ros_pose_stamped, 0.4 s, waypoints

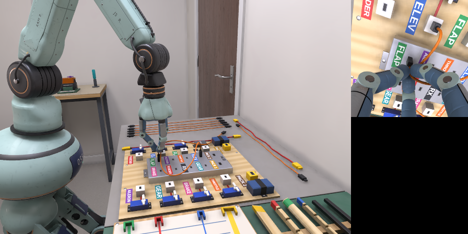R 345 -211 76, 0 0 -100, 98 -19 0, 2, tips 0 -8 147, 8 5 148, -8 3 148. Base. Camera 302 -831 367, 15 94 -31, 98 -17 -4
pose: {position: {x: 0.3445, y: -0.2111, z: 0.0759}, orientation: {x: 0.772, y: 0.636, z: 0.000, w: 0.002}}
gripper: {position: 0.0020}
thumb: {thumb_x: 0.0000, thumb_y: -0.0084, thumb_z: 0.1471}
index: {index_x: 0.0082, index_y: 0.0047, index_z: 0.1480}
middle: {middle_x: -0.0085, middle_y: 0.0034, middle_z: 0.1476}
base: {forward: 0.0000, left: 0.0000, turn_left: 0.000}

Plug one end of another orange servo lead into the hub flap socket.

pose: {position: {x: 0.3446, y: -0.2111, z: 0.0796}, orientation: {x: 0.771, y: 0.636, z: -0.002, w: 0.001}}
gripper: {position: 0.0000}
thumb: {thumb_x: 0.0000, thumb_y: -0.0087, thumb_z: 0.1462}
index: {index_x: 0.0061, index_y: 0.0037, index_z: 0.1466}
middle: {middle_x: -0.0073, middle_y: 0.0041, middle_z: 0.1470}
base: {forward: -0.0005, left: -0.0001, turn_left: 0.000}
